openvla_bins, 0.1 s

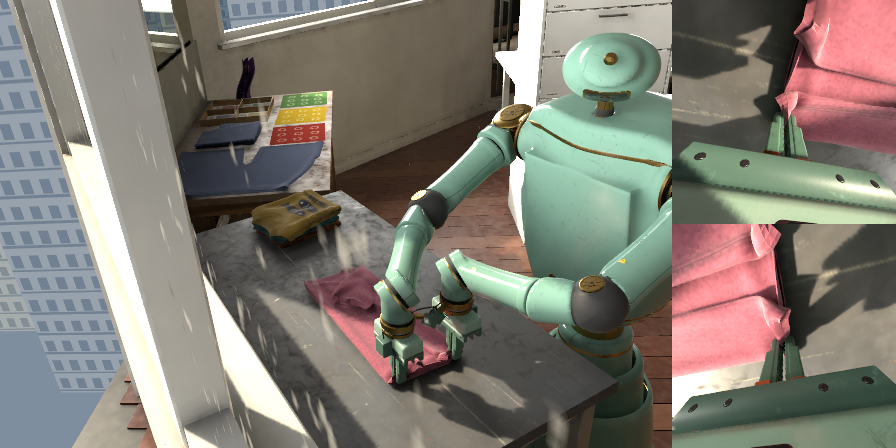R 132 315 1218, 7 87 48, 48 40 -79, 6. L 258 278 1268, 7 87 48, -47 -40 79, 4. Base. Camera 1676, -8 -88 -47

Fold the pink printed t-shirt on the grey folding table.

125 119 129 128 129 127 0 125 120 129 128 128 128 0 128 128 128
